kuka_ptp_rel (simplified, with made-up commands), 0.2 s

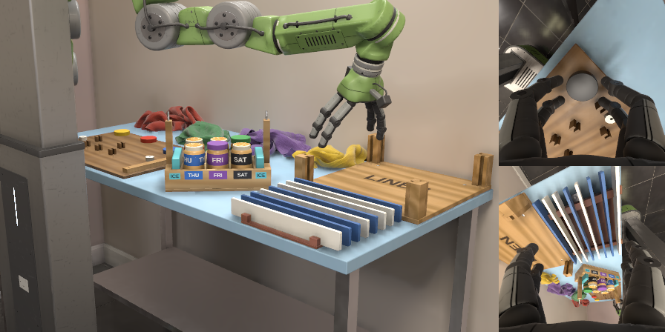R joints 70 16 65 18 130 152 -111, 290 -607 221, 11 33 -94, -95 31 0, 126, tips 18 -74 147, 18 74 147, -18 74 147, -18 -74 147. L joints 65 -16 40 71 141 116 -61, 232 524 38, 0 0 -100, 73 69 0, 56, tips 19 36 147, 18 -36 147, -18 -36 147, -18 36 146. Torso joints 835. Base. Camera -818 -1402 532, 69 67 -27, 70 -71 0

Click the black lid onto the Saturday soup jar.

R: PTP_REL {A1 0.01, A2 0.04, A3 -0.06, A4 0.00, A5 0.02, A6 -0.02, A7 0.00}
L: PTP_REL {A1 -0.04, A2 0.80, A3 -1.45, A4 -0.76, A5 1.06, A6 -2.07, A7 1.41}
L: GRIP(56.6)
